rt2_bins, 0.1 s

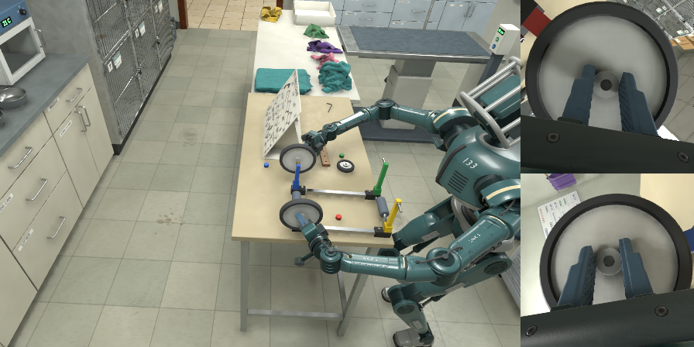R 657 -186 960, 71 69 -13, -18 1 -98, 24. L 666 162 960, 33 -92 -19, 49 0 87, 24. Base. Camera 828 989 1882, -1 -75 -66, -100 -1 4

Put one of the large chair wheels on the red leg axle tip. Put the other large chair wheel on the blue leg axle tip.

0 128 130 128 128 128 128 254 128 126 128 128 128 128 255 128 128 128
